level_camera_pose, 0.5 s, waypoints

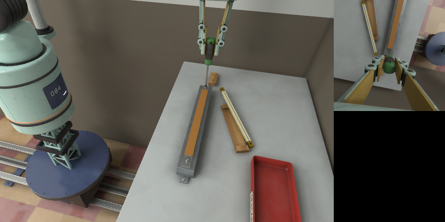R 147 379 730, 0 100 -1, -98 0 18, 32. Camera 600, 0 68 73, 100 1 0
R537595432500600499402500518032

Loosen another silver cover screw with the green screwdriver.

R536595432500600500418500443000
